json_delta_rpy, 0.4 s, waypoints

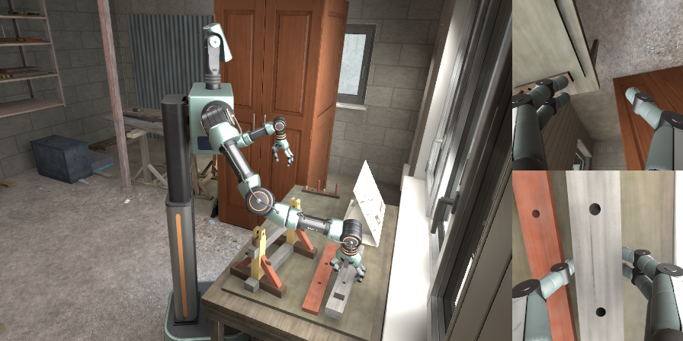R 543 -472 79, 17 25 -95, 84 -54 0, 49, tips 0 -33 145, 12 34 147, -12 34 146. L 439 341 204, 16 10 -98, -67 74 -3, 72, tips 0 45 145, 12 -45 147, -12 -44 146. Base. Camera 84 -1403 915, 10 91 -40, 99 -10 3

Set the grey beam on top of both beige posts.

{"right": {"position": {"x": 1.3, "y": -21.2, "z": 160.6}, "rotation": {"roll": -11.7, "pitch": -2.4, "yaw": 14.4}, "grip": 0.27, "thumb": {"thumb_x": 0.0, "thumb_y": 31.2, "thumb_z": -11.6}, "index": {"index_x": 0.0, "index_y": -26.8, "index_z": -7.1}, "middle": {"middle_x": 0.0, "middle_y": -26.8, "middle_z": -7.1}}, "left": {"position": {"x": -0.5, "y": 0.3, "z": 0.0}, "grip": 0.58, "thumb": {"thumb_x": 0.0, "thumb_y": -0.3, "thumb_z": -0.1}, "index": {"index_x": 0.0, "index_y": -0.6, "index_z": -0.1}, "middle": {"middle_x": 0.0, "middle_y": -0.4, "middle_z": 0.0}}, "base": {"forward": -0.1, "left": 0.1, "turn_left": 0.0}}
